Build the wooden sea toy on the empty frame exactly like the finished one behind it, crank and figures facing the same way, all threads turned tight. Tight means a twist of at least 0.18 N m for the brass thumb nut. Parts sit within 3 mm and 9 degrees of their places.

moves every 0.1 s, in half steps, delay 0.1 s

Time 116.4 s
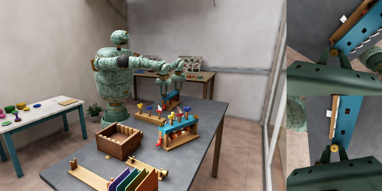C518 R535595548501600502595500469035e465527532 L571597587501600501401501514034e545558651

L498498500500504500500
R500498502500492500500 L500498502500492500500
R500498502500454500500 L500498500500454500500
R500498500500414500500 L498498500500414500500
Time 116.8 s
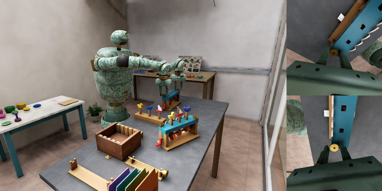C518 R535595548501600502595500469034e465527532 L571597587501600502401500514034e545558651

R498498500500392498500e501518496 L498498500500392500500
R498498502500386498500 L498498500500386500500
R500498502500386498500 L500498500500388500500
R500500502500386500500 L500498502502386500500
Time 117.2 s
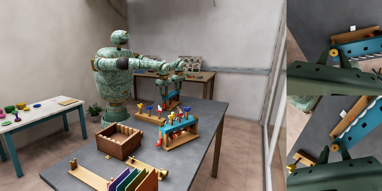C518 R535595548501600502590499543034e465531531 L571597587500600502419501441034e546555652

R500500500500388500500 L500498502502388500500
R498500500500388500500 L498498500500388498500
R498498500502388500500 L498498500500388498500
R500498502502388498500 L498500500500386500500
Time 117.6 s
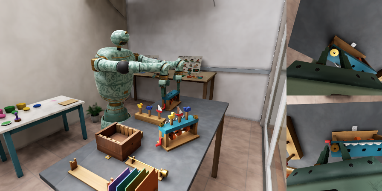C518 R535595548500600502531498595034e465536531 L571597587501600501486502401034e547551653

R500498502500386498500 L500498500500386500500
R498500502500386498500 L500498500500386500500
R498498502500386498500 L498498502500386500500
R500500500500388498500 L498498502502388500500
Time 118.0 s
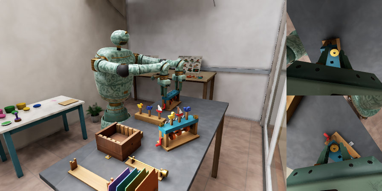C518 R535595548500600502452498588034e464542531 L571597587501600501563501422034e548548654

R500500500500386498500 L498498500502388500500
R500498502500388498500 L500498500500388500500
R498498502500388498500 L500498500500386500500
R498498502500388498500 L500498500500388500500
